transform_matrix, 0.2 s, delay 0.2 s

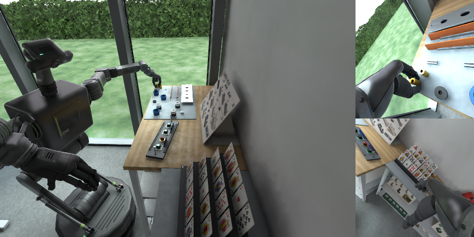R 448 -298 233, 1 0 -100, 88 48 1, 96, tips 15 -12 123, 21 106 124, 4 106 125, -13 107 122, -28 104 102. L 167 822 23, 0 0 -100, -49 -87 0, 13, tips 15 -32 125, 24 -61 126, 6 -60 126, -10 -40 66, -21 -39 59. Base. Camera 837 -506 654, -29 78 -55, 94 33 -3
right matrix: -0.478 0.878 0.007 0.448 0.878 0.478 0.002 -0.298 -0.001 0.007 -1.000 0.233; gripper: 0.096; thumb: 0.015 -0.012 0.123; index: 0.021 0.106 0.124; middle: 0.004 0.106 0.125; ring: -0.013 0.107 0.122; little: -0.028 0.104 0.102
left matrix: 0.871 -0.491 0.001 0.167 -0.491 -0.871 0.000 0.822 0.001 0.000 -1.000 0.023; gripper: 0.013; thumb: 0.015 -0.032 0.125; index: 0.024 -0.061 0.126; middle: 0.006 -0.060 0.126; ring: -0.010 -0.040 0.066; little: -0.021 -0.039 0.059
base: 0.000 0.000 0.000

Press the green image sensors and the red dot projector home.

left matrix: 0.871 -0.491 0.001 0.167 -0.491 -0.871 -0.001 0.821 0.001 0.000 -1.000 0.027; gripper: 0.000; thumb: 0.016 -0.049 0.119; index: 0.022 -0.053 0.123; middle: 0.005 -0.051 0.122; ring: -0.010 -0.040 0.063; little: -0.020 -0.039 0.057
